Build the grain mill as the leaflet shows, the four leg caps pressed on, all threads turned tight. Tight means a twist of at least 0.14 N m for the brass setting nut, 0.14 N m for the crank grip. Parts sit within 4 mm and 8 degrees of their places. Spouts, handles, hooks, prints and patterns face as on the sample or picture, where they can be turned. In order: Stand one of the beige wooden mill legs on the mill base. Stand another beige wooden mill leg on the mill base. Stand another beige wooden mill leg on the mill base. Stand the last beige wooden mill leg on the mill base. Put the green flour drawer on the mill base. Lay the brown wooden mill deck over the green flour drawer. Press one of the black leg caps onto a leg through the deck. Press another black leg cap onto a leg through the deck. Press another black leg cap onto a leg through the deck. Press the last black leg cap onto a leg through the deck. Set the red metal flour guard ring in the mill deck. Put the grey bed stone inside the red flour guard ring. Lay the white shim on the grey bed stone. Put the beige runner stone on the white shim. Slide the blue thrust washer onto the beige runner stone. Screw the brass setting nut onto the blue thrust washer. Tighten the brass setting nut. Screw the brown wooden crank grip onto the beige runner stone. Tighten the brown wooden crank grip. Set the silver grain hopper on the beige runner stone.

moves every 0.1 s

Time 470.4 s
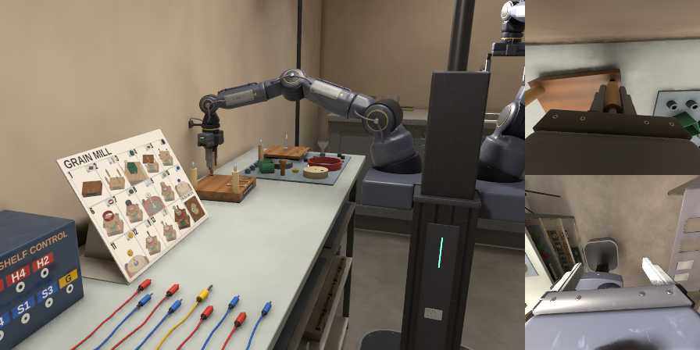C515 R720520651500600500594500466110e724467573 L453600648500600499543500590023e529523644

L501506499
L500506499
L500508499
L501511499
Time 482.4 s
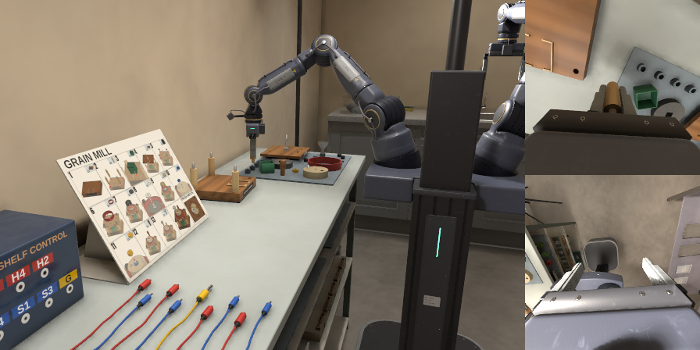C515 R725520668500600500594500466110e729467590 L491592658500600500501500600023e559493668

L494498446499496500500
L495499453500496500500
L496502462500497500500
L498507476
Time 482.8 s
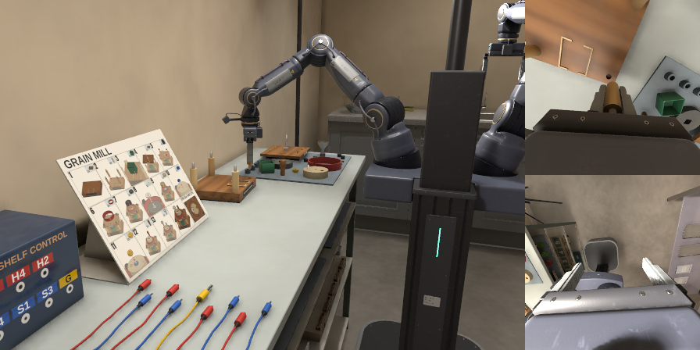C515 R725519668500600500594500466110e729467590 L489593640500600500497500600023e553493662

L499510489
L500507496
hold
hold
hold
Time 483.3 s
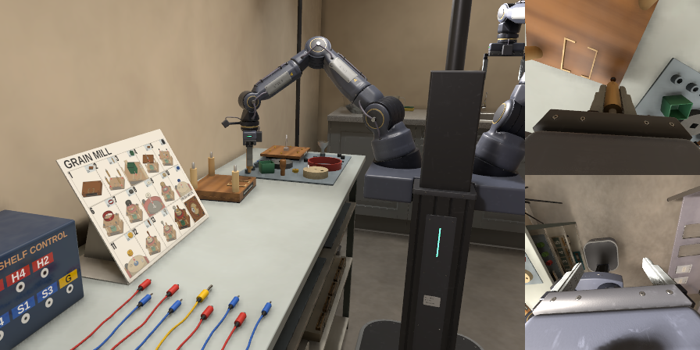C515 R725520668500600500594500466110e729467590 L489595638500600500497500600023e551495661

hold
hold
hold
L501499500
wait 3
L500504499
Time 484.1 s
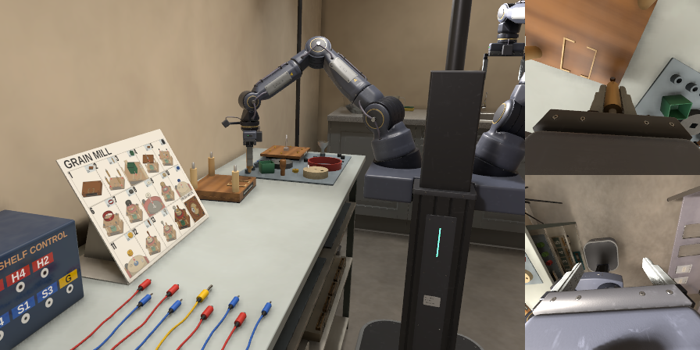C515 R725520668500600500594500466110e729467590 L489595639500600500497500600023e551495661

L500508499
L500511499
L501511499
L501509500
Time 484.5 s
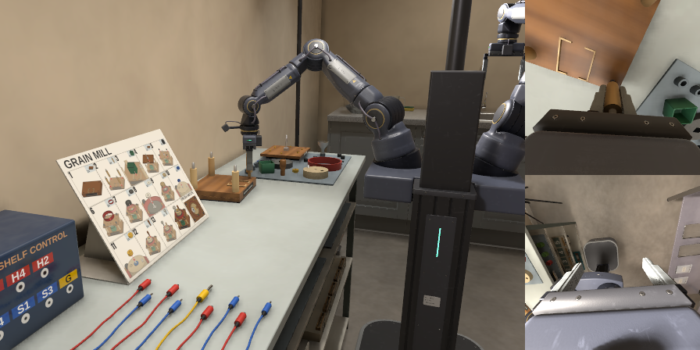C515 R725520668500600500594500466110e729467590 L489600639500600500497500600023e549497662

L501507499
L500507499
L500508499
L501510499
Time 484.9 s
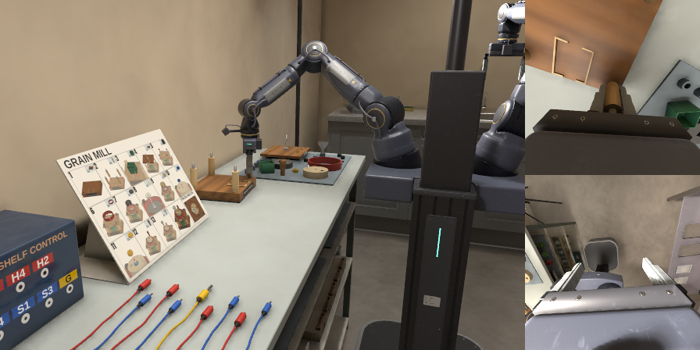C515 R726520668500600500594500466110e729467590 L489603639500600500497500600023e548499662

L501512499
L501514499
L501514499
L501510499
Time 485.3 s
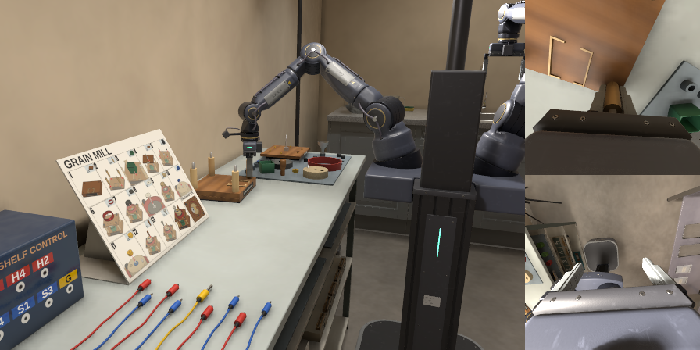C515 R726520668500600500594500466110e729467590 L489605639500600500497500600023e547501663

hold
hold
L501505499
L501501499500499500513
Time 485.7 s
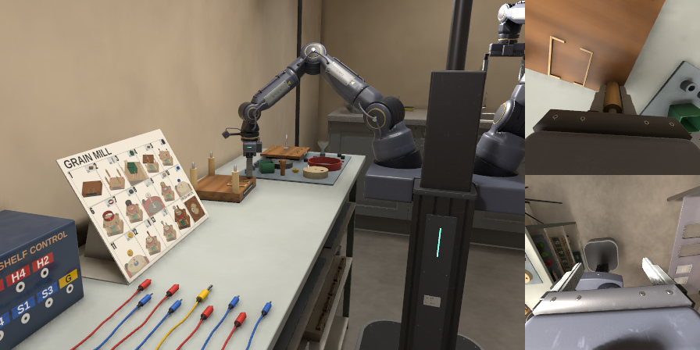C515 R726520668500600500594500466110e729467590 L489605639500600500497500600023e547501663

L501500499
L501500499500500500500
hold
hold
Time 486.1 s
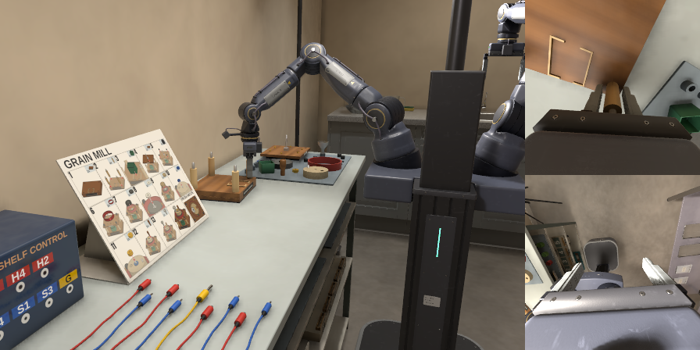C515 R725519668500600500594500466110e729467590 L489606639500600500496500600036e547500662

hold
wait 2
L500492499e503498502
L500484499
L501473500
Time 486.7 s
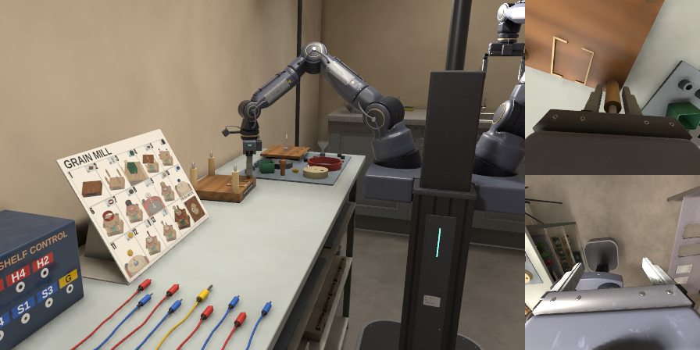C515 R725519668500600500594500466110e729467590 L489602639500600500496500600036e549499663

L501465499
L502460501
L503461504500500500538
L506467514500499500500
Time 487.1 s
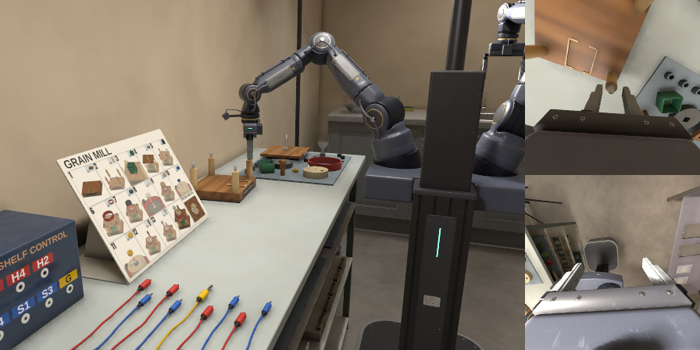C515 R725519668500600500594500466110e729467590 L489587640499600500496500600036e555490660

L509475526500497499500
L514490538500495499500e519493511
L517504545500495500500e518499517
L518514548500494500500e516504520
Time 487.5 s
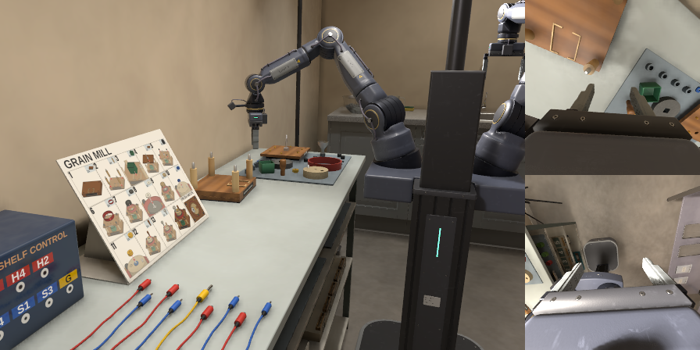C515 R725519668500600500594500466110e729467590 L495582655500600500490500600073e563487664

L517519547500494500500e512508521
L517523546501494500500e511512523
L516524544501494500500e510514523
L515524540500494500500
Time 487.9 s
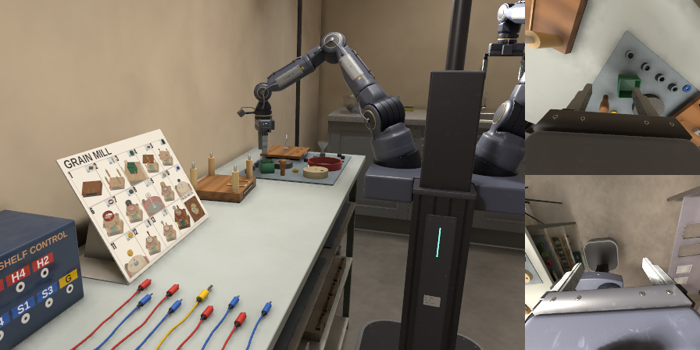C515 R725520668500600500594500466110e729467590 L502591675500600500481500598074e568491674

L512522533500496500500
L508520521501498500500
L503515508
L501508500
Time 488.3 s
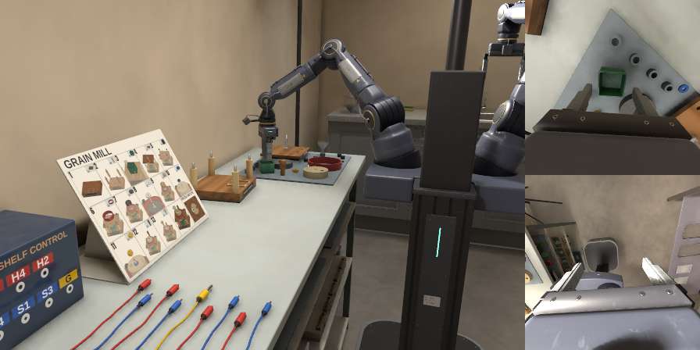C515 R725520668500600500594500466110e729467590 L505600685500600500477500597074e569497679

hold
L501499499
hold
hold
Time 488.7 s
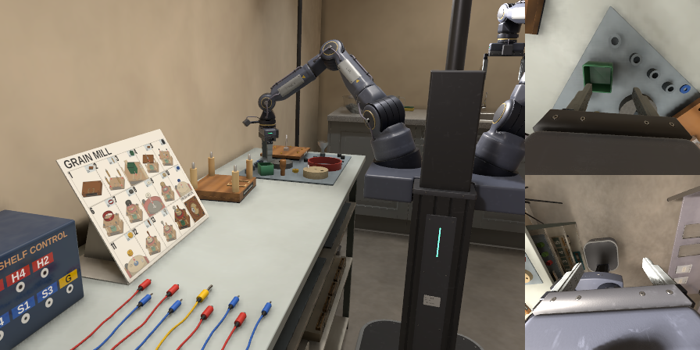C515 R725520668500600500594500466110e729467590 L505601685500600500477500597074e569497680

hold
L500495496500499500500
L499492493
L498492485500499500500
L497495479500498500500
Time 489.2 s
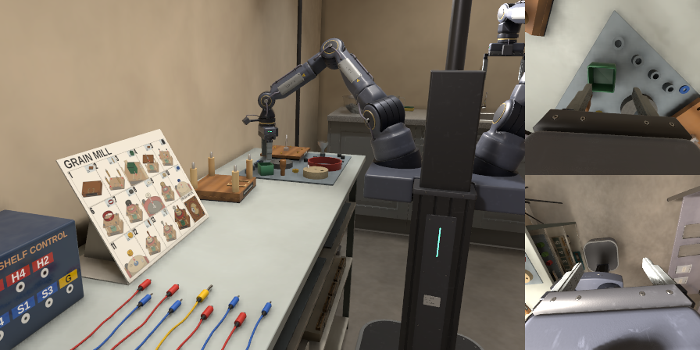C515 R725520668500600500594500466110e729467590 L504599682500600500476500597074e569495678

L498502483
L499507490
L500506496
hold
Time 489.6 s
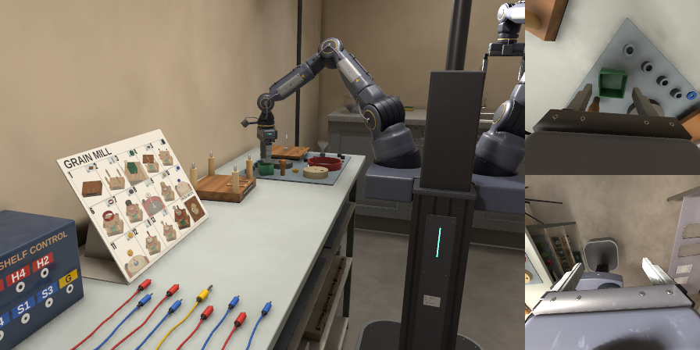C515 R725520668500600500594500466110e729467590 L504600678500600500474500597074e567496677

hold
hold
L501504498
L501510498
L501516498
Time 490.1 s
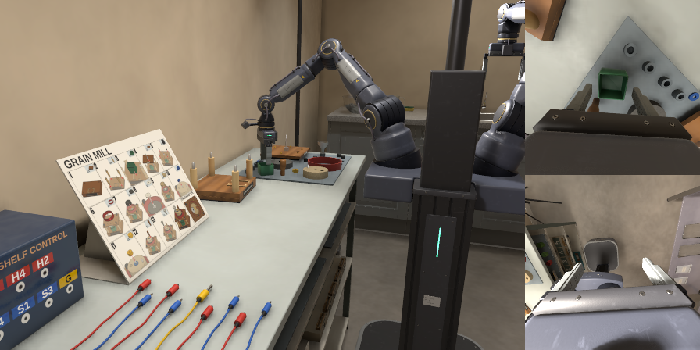C515 R725520668500600500594500466110e729467590 L504603678500600500475500597074e566497677

L500519499
L500516499
L500511499
hold
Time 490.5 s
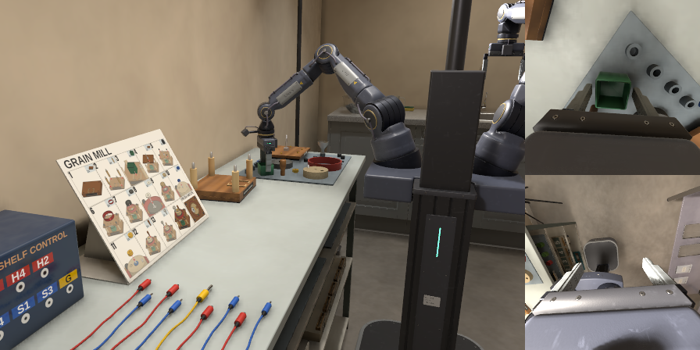C515 R725520668500600500594500466110e729467590 L504610678500600500475500597074e564501679

hold
L501499499
L501499499500500500478
hold
hold
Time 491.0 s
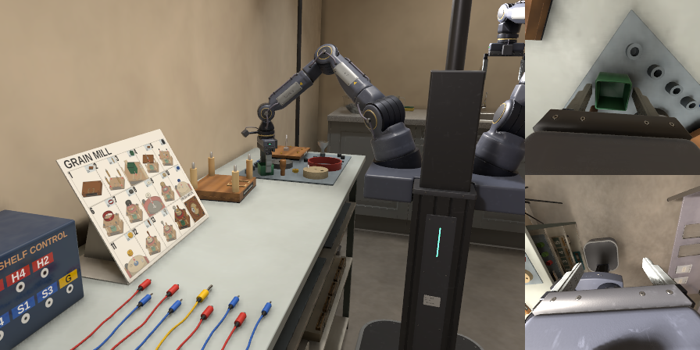C515 R725520668500600500594500466110e729467590 L504610678500600500475500597074e564501679

hold
hold
hold
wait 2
L500493498
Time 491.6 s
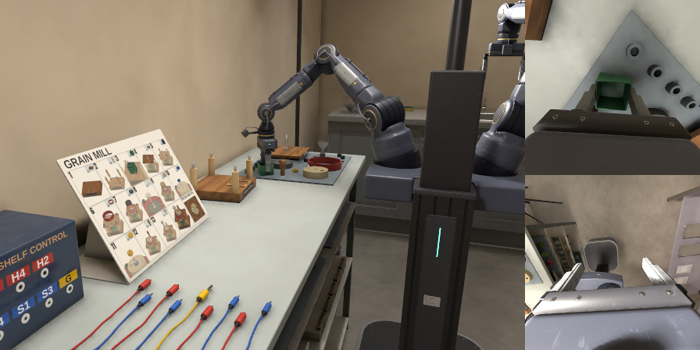C515 R725520668500600500594500466110e729467590 L504610678500600500475500597055e564501679

L500487496500501500500
L499483485500503500500
L499483473500505500500e500486488
L502485460500506500500e498483483
